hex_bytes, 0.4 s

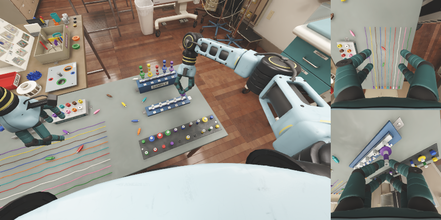R 89 495 399, -12 90 -43, 93 -6 -37, 4, tips 19 -8 129, 19 12 130, -19 5 130, -19 -5 130. L -343 356 138, 0 100 0, 35 0 -94, 61, tips 18 38 131, 19 -39 131, -19 -38 131, -19 38 131. Base. Head -10 60. Camera 609, 0 87 50, 100 0 0

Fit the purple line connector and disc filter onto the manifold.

80A80B804800800800FFF800800800800800800800800800800800800800800800800800800750800800800800800800800800800800800800800800800800800
